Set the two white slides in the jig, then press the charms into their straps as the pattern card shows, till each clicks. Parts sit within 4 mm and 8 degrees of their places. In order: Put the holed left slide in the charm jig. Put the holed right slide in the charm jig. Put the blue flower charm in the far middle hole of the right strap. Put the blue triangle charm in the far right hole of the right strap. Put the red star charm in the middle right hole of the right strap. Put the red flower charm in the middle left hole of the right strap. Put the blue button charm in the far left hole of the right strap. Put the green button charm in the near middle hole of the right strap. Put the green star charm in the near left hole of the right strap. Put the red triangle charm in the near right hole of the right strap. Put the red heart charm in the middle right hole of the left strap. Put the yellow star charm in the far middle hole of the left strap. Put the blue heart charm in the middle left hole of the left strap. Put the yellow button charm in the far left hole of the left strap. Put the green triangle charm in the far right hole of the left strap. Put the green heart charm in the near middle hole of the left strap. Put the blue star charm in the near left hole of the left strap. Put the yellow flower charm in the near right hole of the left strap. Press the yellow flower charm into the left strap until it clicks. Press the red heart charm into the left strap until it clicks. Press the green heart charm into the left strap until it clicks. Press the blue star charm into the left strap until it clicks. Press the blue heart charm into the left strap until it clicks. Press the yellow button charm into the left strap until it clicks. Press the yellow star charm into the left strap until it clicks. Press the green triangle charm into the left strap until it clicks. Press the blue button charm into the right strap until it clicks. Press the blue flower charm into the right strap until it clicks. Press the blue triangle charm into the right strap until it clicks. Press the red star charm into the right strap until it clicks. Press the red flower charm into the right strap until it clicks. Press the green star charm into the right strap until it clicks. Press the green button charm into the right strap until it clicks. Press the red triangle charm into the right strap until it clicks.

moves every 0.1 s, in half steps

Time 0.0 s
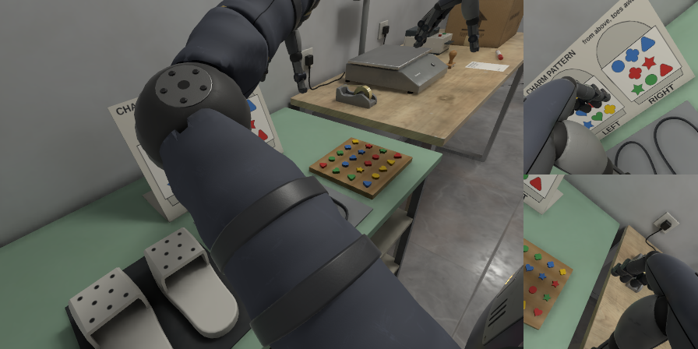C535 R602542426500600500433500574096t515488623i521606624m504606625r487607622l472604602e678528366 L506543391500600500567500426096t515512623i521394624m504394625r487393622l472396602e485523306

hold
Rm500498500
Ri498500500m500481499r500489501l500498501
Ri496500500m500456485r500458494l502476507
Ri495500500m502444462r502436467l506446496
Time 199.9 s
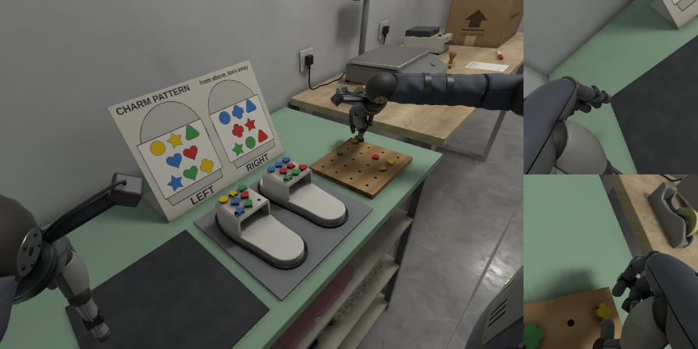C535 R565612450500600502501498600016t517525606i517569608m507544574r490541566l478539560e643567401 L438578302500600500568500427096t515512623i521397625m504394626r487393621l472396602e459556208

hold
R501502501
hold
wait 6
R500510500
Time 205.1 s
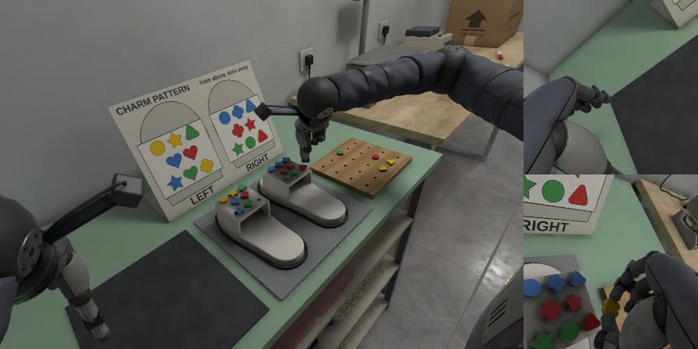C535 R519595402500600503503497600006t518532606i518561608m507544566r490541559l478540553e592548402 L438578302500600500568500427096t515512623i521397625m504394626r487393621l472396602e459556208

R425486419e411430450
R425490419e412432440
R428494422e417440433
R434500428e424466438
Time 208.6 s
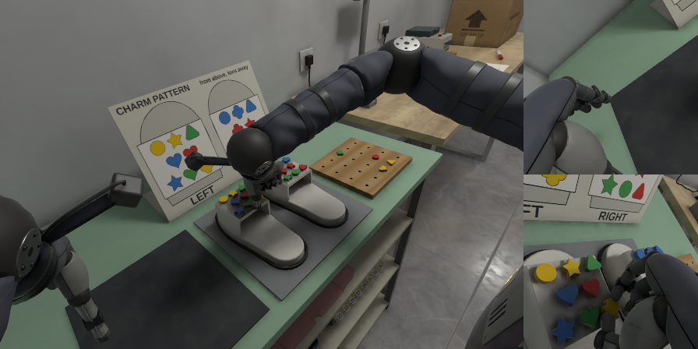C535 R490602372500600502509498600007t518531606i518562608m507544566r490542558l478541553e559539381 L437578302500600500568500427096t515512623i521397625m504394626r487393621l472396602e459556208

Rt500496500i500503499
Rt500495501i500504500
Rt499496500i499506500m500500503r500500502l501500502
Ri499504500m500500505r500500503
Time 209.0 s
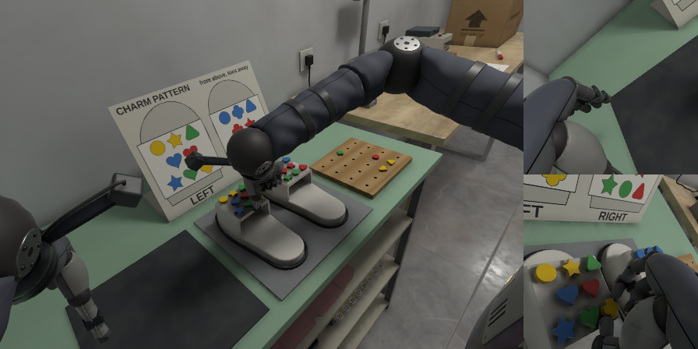C535 R490602372500600502509498600014t518526607i518566608m507543567r490541559l478540554e559539381 L437578302500600500568500427096t515512623i521397625m504394626r487393621l472396602e459556208

Rm500500506r500500504
Rl500500502
Rm500500503
Rr500500502l500500502
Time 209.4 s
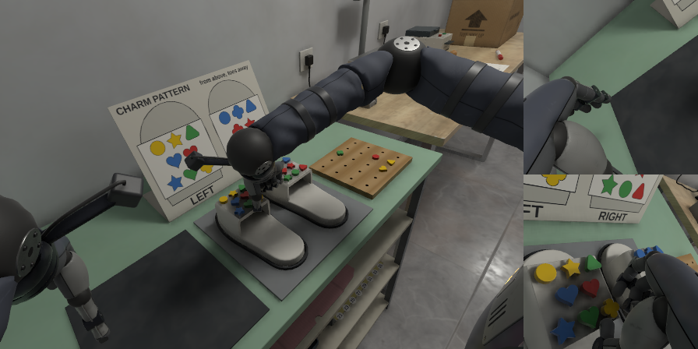C535 R490602372500600502509498600015t517525606i517569608m507543573r490541563l478540557e559539381 L437578302500600500568500427096t515512623i521397625m504394626r487393621l472396602e459556208

R501496501l500500502
R501486501r500500502
R501474499
R501474499500494500500r500499501l501500501
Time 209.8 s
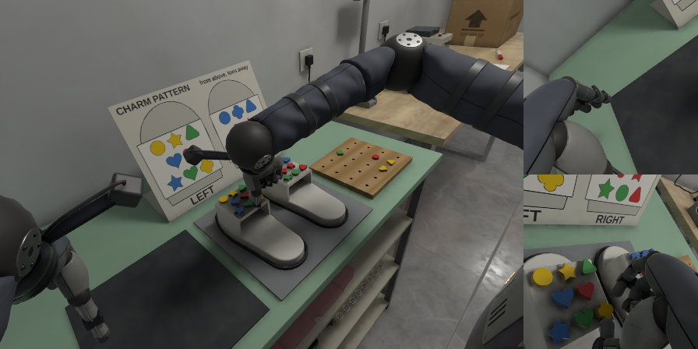C535 R490599372500600502508498600015t517525606i517569608m507543574r490541565l478540558e559537381 L437578302500600500568500427096t515512623i521397625m504394626r487393621l472396602e459556208

R500482500500484500500
R500488500500472500500
R501488501499464499500l500499501
R501488501499462499500e529486519
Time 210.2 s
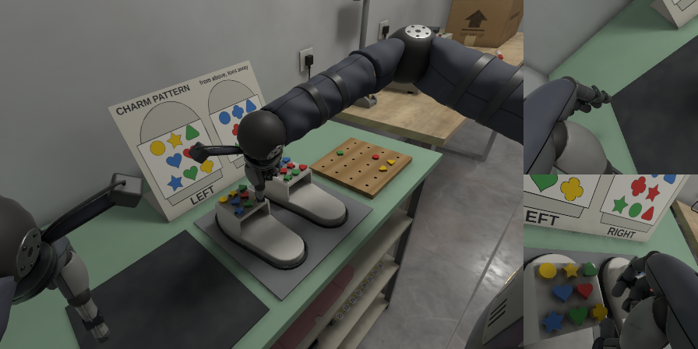C535 R491596373500600502487498599015t517525606i517569608m507543574r490540566l479539559e563535384 L437578302500600500568500427096t515512623i521397625m504394626r487393621l472396602e459556208

R501488501500462500500e531484518
R500488500500462500500
R500486500500462500500
R501488501497462500500
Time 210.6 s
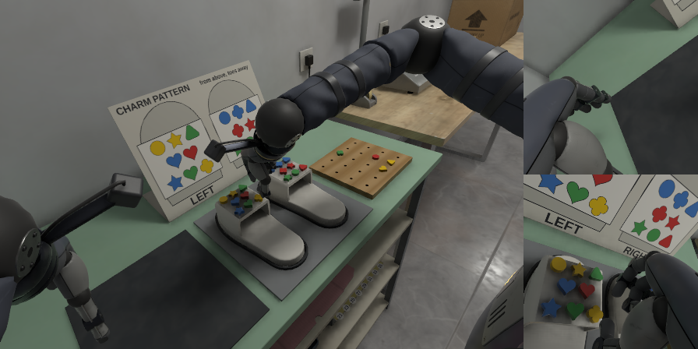C535 R490593373500600502459498591015t517525606i517569608m507543574r490540566l479539560e570533388 L437578302500600500568500427096t515512623i521397625m504394626r487393621l472396602e459556208

R501490501497462500500
R500492500500462500500
R500492500500462500500
R500492500499460499500e532500519
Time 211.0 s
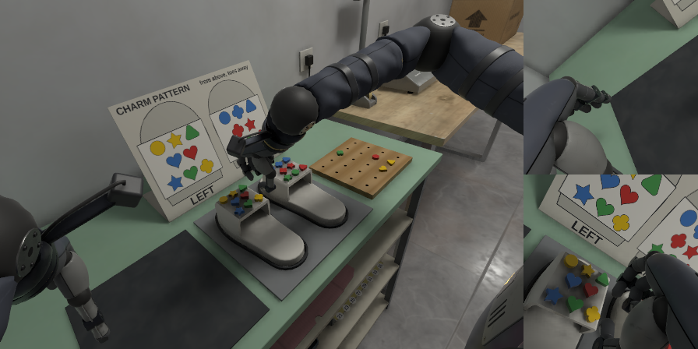C535 R490592373500600501438499578015t517525606i517569608m507543574r490540566l479539560e577534392 L437578302500600500568500427096t515512623i521397625m504394626r487393621l472396602e459556208

R501492501497460500500
R501492501499462501500
R500496500500462500500
R500496500500466500500
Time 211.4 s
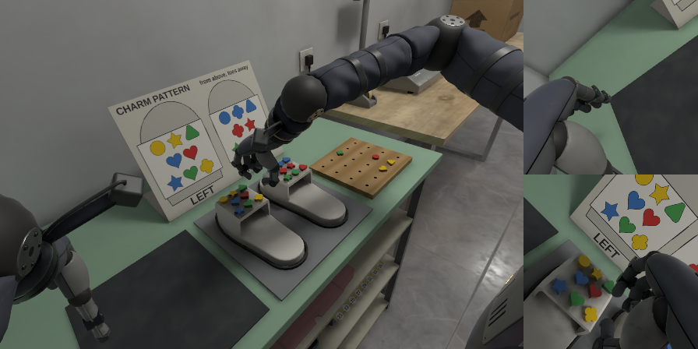C535 R490590373500600501416500554015t517525606i517569608m507543574r490540566l479539560e583535396 L438578302500600500568500427096t515512623i521397625m504394626r487393621l472396602e459556208

R500496500499474499500
R500496500497484500500
hold
R500500500
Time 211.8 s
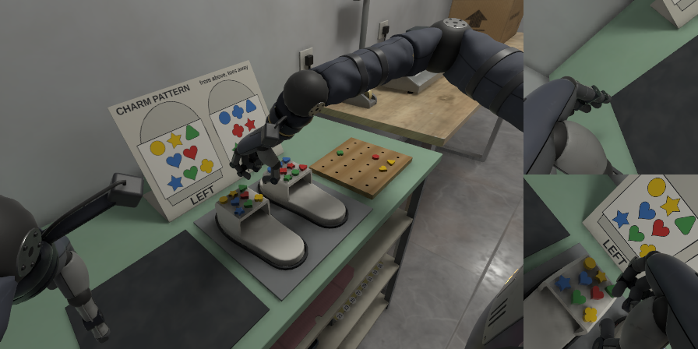C535 R490590373500600499411500545015t517525606i517569608m507543574r490540566l479539560e586537397 L437578302500600500568500427096t515512623i521397625m504394626r487393621l472396602e459556208

hold
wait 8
Rt507503502i499506503m499500503
Rt530518502i499526509m499502520r500497508l500500502
Rt546537493i501553503m497537549r497515541l499503521
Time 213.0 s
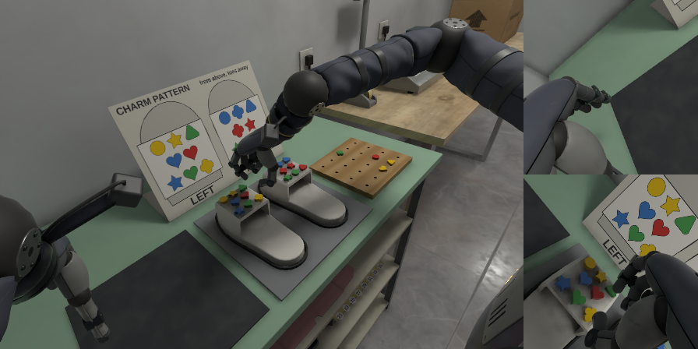C535 R490590373500600499411500545015t535533610i516584615m506543586r490538570l479538561e586537397 L437578302500600500568500427096t515512623i521397625m504394626r487393621l472396602e459556208

Rt543553479i506560492m498590539r493563553l490530543
Rt518558468i508544485m499607505r493597529l482572531
Rt495547471i509521488r495592492l483577508
Rt491527481i506509492l486552487
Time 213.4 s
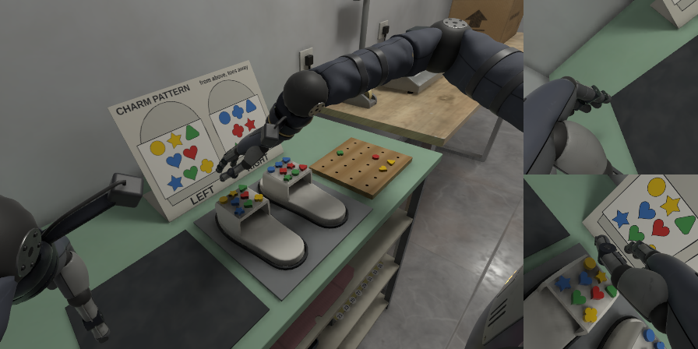C535 R490590373500600499411500545031t565598577i525638602m504650606r483635607l461609597e586537397 L437578302500600500568500427096t515512623i521397625m504394626r487393621l472396602e459556208

Rt491511492i501499502m500504496l497514492
Rt495491507i493473520m499475516r500490508l499500500
Rt490475514i491439528m500421517r503440521l503477511
Rt480460513i493419519m502398481r506404495l512438503
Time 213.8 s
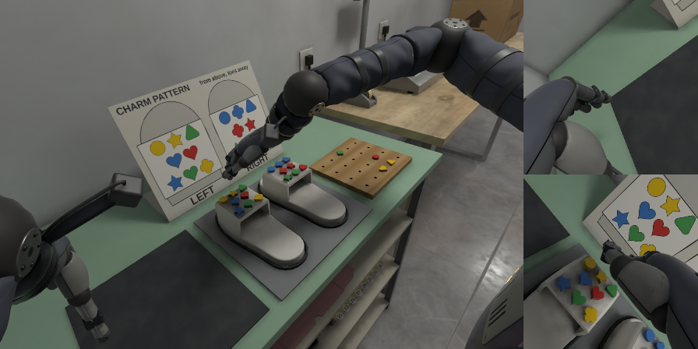C535 R490590373500600499411500545000t553588585i518601626m504601625r484608619l461603599e586537397 L437578302500600500568500427096t515512623i521397625m504394626r487393621l472396602e459556208

Rt469454501i497437506m502422457r507414461l517427473
Rt472464495i500466497m502466458r505454451l513448458
Rt482479494i501488497m501494483r502489470l508482465
Rt492491497i500497499m500499496l503499486
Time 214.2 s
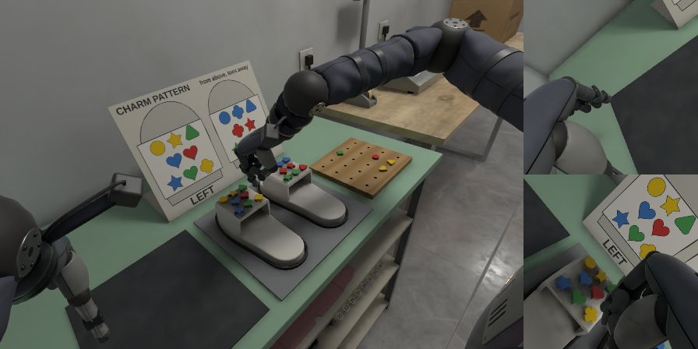C535 R490590373500600499411500545000t524548582i517552626m506544579r490540573l477538564e586537397 L437578302500600500568500427096t515512623i521397625m504394626r487393621l472396602e459556208

Rt497496498i500498500m500499498r500500494l501500496
Ri500496499m500499495l500500498
Rt499499499i500498500m500500497
R501514501i500498499m500500497
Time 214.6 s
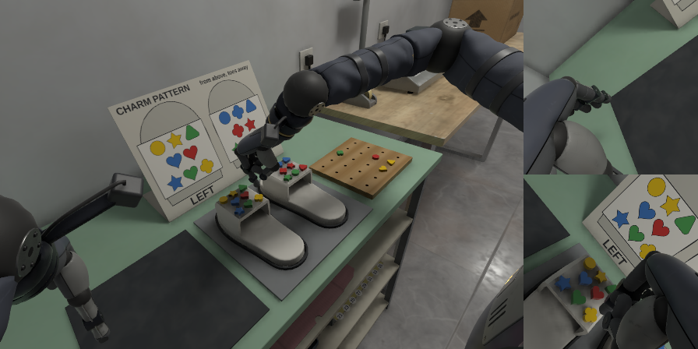C535 R490590373500600500411500545000t521544581i517549625m506544575r490540567l477538560e586537397 L437578302500600500568500427096t515512623i521397625m504394626r487393621l472396602e459556208

R501536501i500499500
R500544500501498499500e497514503
R500540500e496510501
R501532499
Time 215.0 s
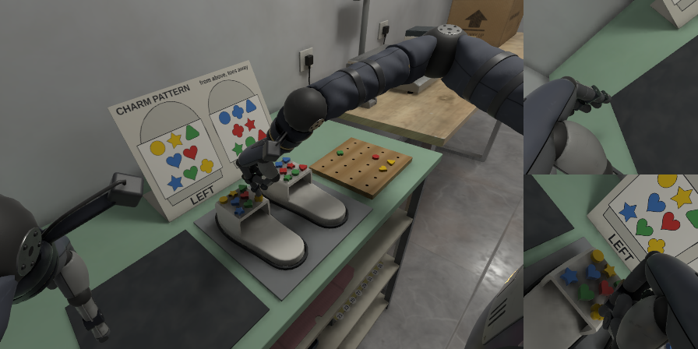C535 R490597373499600500410499545000t521544580i518546624m506544574r490540567l477538560e585539398 L438577302500600500568500427096t515512623i521397625m504394626r487393621l472396602e459556208

R504538496
R504542496
R504540499499500496500i499503501
R504526496i499504502
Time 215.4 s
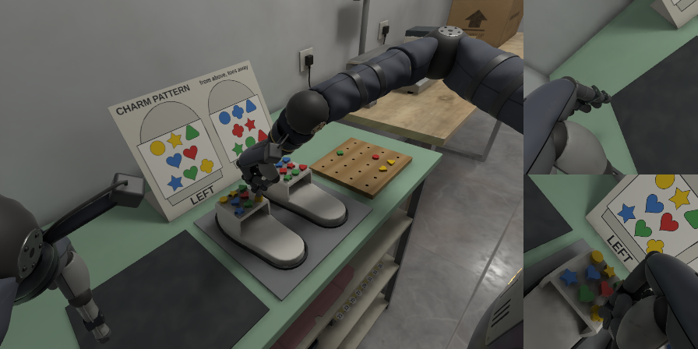C535 R490597373498600501411497545000t521544580i518544623m506544574r490540567l477538560e585540398 L438577302500600500568500427096t515512623i521397625m504394626r487393621l472396602e459556208

R504502496i499506502
R486492503i499506502
R456490515
R453500515i500501500
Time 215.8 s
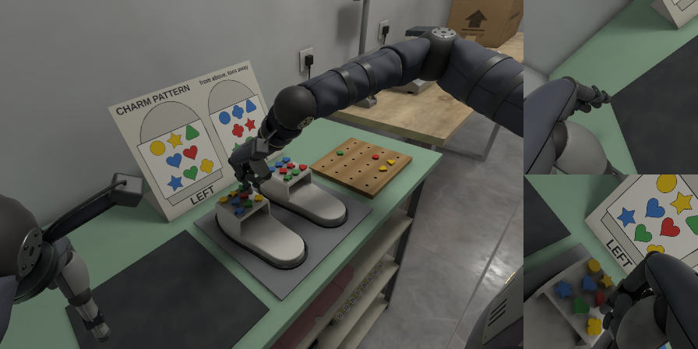C535 R486596374500600500411500545000t521544580i517550625m506544574r490540567l477538560e582540397 L438578302500600500568500427096t515512623i521397625m504394626r487393621l472396602e459556208

R477518505i500499500
R497528503i500498499e493508498
R504538499
R504540499
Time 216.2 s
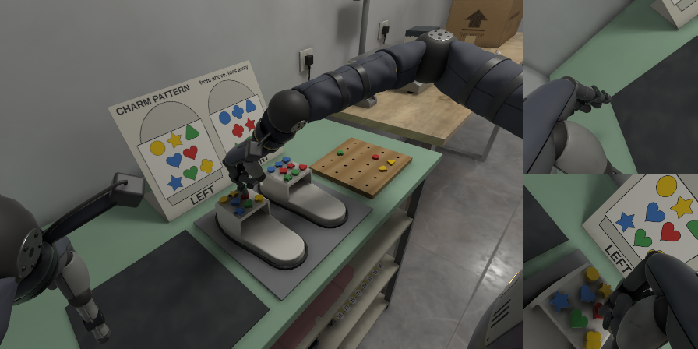C535 R482597376498600501411498545000t521544580i518545623m506544574r490540567l477538560e580541396 L438577302500600500568500427096t515512623i521397625m504394626r487393621l472396602e459556208

Ri499503501
R506524497i499504502
R507502496i499505502
R512492480
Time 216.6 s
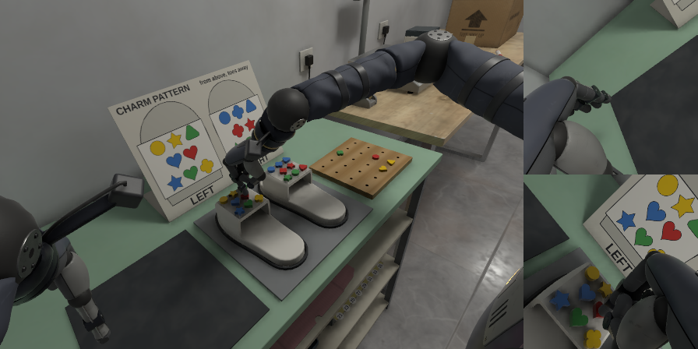C535 R483597375500600500411500545000t521544580i517548624m506544574r490540567l477538560e580541396 L438578302500600500568500427096t515512623i521397625m504394626r487393621l472396602e459556208

R517490454
R517500451
R509516475i500499500e494498497
R503528497e497506500
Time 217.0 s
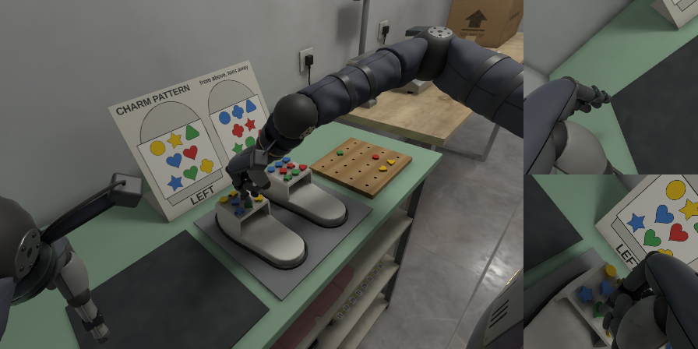C535 R485596368499600501411499545000t521544580i517547624m506544574r490540567l477538560e579539395 L438577302500600500568500427096t515512623i521397625m504394626r487393621l472396602e459556208

R501538501i500498500e497514503
R504542502i500502501
hold
R507524499
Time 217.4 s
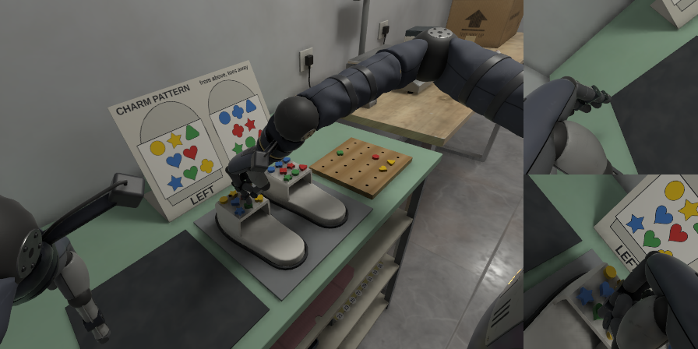C535 R485597368498600501411497545000t521544580i518544623m506544574r490540567l477538560e579540395 L438577302500600500568500427096t515512623i521397625m504394626r487393621l472396602e459556208

R507502499i499505502
R492492489i499505502
R471490473i499504501
R468500470i499502501
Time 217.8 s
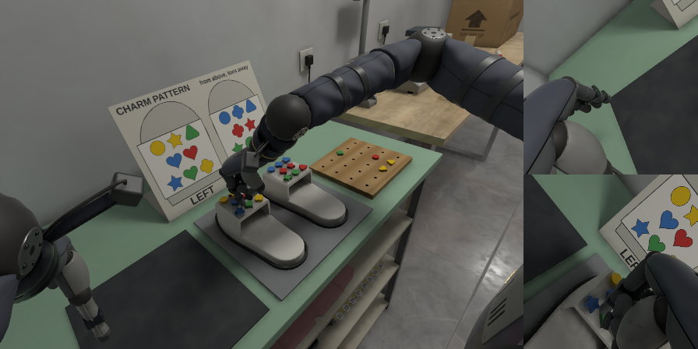C535 R481596364500600500410500545000t521544580i517550625m506544574r490540567l477538560e575539393 L438578302500600500568500427096t515512623i521397625m504394626r487393621l472396602e459556208

R483518483i500499500e480502488
R497528497
R504538502
R504542502
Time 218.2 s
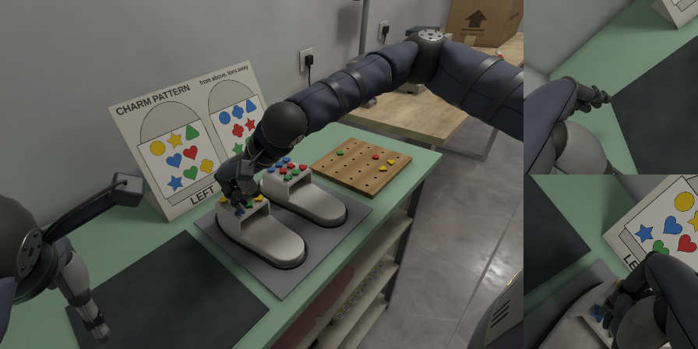C535 R480597363498600501411498545000t521544580i518545623m506544574r490540567l477538560e573539392 L438577302500600500568500427096t515512623i521397625m504394626r487393621l472396602e459556208

hold
R506524500
R506502500i499505502
R500492520i499505502
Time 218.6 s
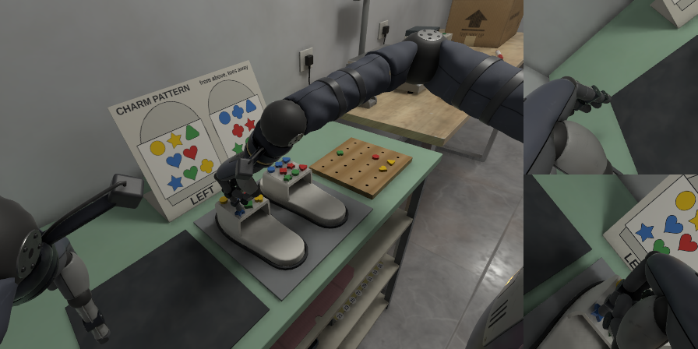C535 R480597363500600500410500545000t521544580i517547624m506544574r490540567l477538560e573539392 L437578302500600500568500427096t515512623i521397625m504394626r487393621l472396602e459556208

R488490548
R488500548i500501500
R495518524i500499500
R500528506e499508501
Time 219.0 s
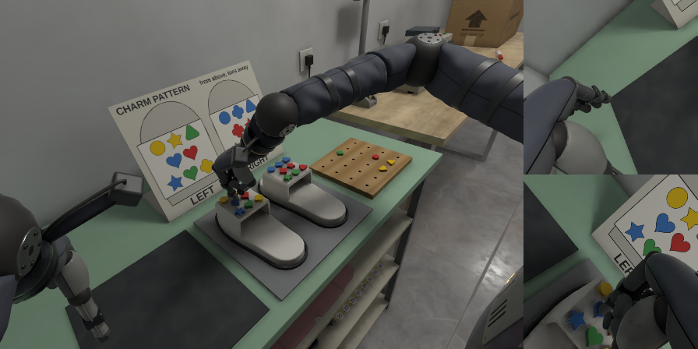C535 R478596371499600500410499545000t521544580i517547624m506544574r490540567l477538560e574541393 L438577302500600500568500427096t515512623i521397625m504394626r487393621l472396602e459556208

R503538500i500502501
R503542500i500502501
Ri500502501
R504524499i499504502
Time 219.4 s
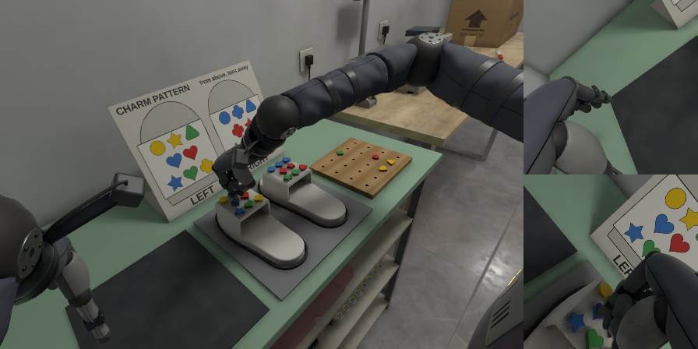C535 R477597371498600501411498545000t521544580i518544623m506544574r490540567l477538560e574541393 L438577302500600500568500427096t515512623i521397625m504394626r487393621l472396602e459556208

R506502497i499505502
R487492504i499505502
R457490516i499505501
R454500516i500501500
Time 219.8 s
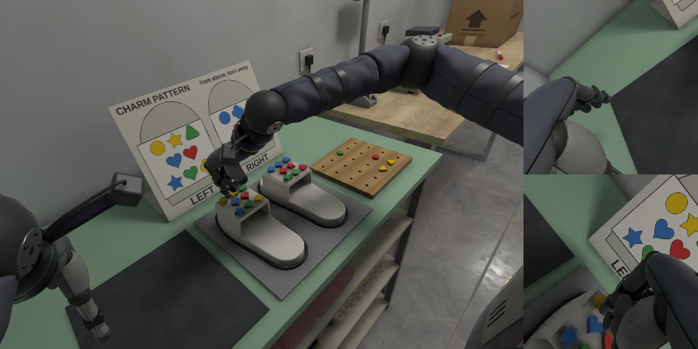C535 R472596373500600500411500545000t521544580i517548625m506544574r490540567l477538560e571541391 L438577302500600500568500427096t515512623i521397625m504394626r487393621l472396602e458556208

R476518507i500499500
R496528501i500502501e493508498
R504536499i500502501e499508501
R504540499i499504501
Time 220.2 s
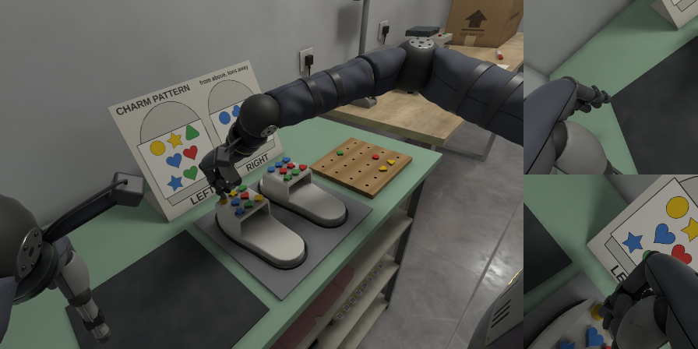C535 R470597373498600501411498545000t521544580i518544623m506544574r490540567l477538560e569542390 L438577302500600500568500427096t515512623i521397625m504394626r487393621l472396602e459556208

R504540499i499504501
R504524499i499506502
R506502497
R517492509i499506502
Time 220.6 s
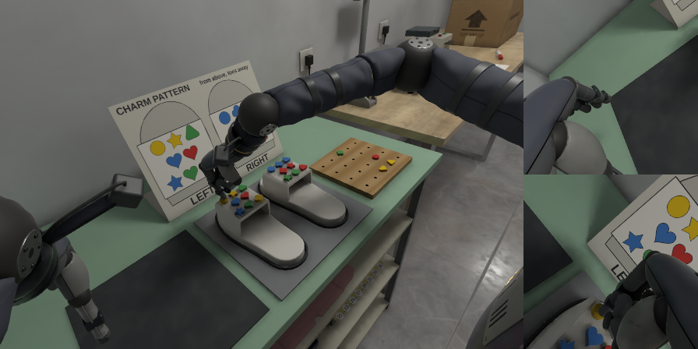C535 R471597373500600500410500545000t521544580i517547624m506544574r490540567l477538560e569542390 L438578302500600500568500427096t515512623i521397625m504394626r487393621l472396602e459556208

R532490530
R533500532
R519516517i500499500
R506528503i500498500
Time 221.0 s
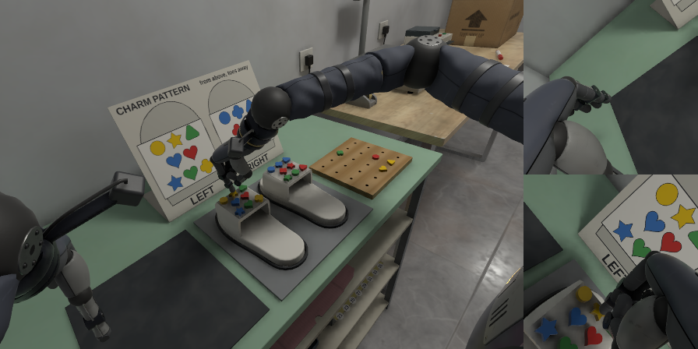C535 R476596378499600501411499545000t521544580i517548624m506544574r490540567l477538560e574542394 L438577302500600500568500427096t515512623i521397625m504394626r487393621l472396602e459556208

R501540499i500502501
R501542499i500501500e493510498
hold
R504524499
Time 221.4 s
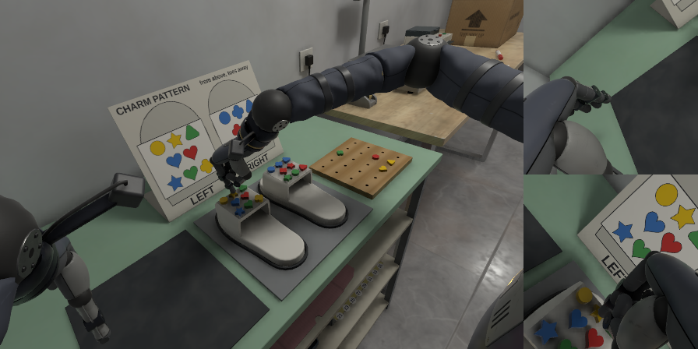C535 R475597378498600501411498545000t521544580i518545623m506544574r490540567l477538560e574542394 L438577302500600500568500427096t515512623i521397625m504394626r487393621l472396602e459556208

R504502499i499504502
R515492510i499505502
R533490529i499505502
R533500532i500501500
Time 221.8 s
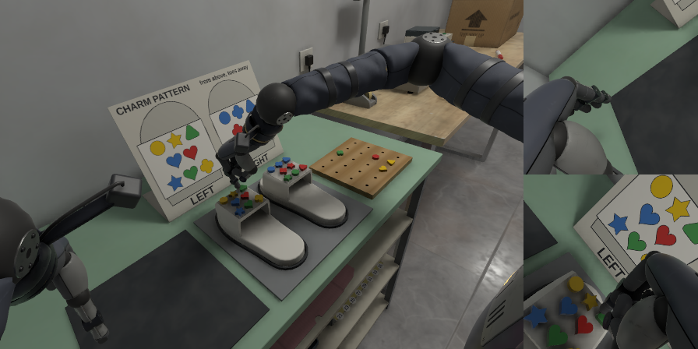C535 R480596382500600500411500545000t521544580i517551625m506544574r490540567l477538560e578541395 L437578302500600500568500427096t515512623i521397625m504394626r487393621l472396602e459556208

R518516516i500498499
R501528501i500499500
R500538497i500502501
R500540497i499503501
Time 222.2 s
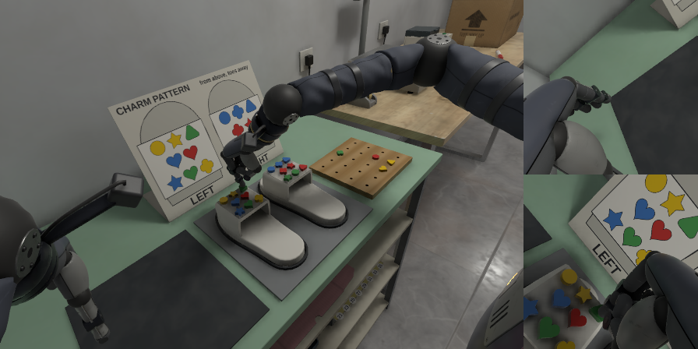C535 R481597383498600501411498545000t521544580i518545623m506544574r490540567l477538560e580543397 L438577302500600500568500427096t515512623i521397625m504394626r487393621l472396602e459556208

R504540496i499503501
R503526497i500502501e496502498
R503502497e499486496
R502494496e499488496
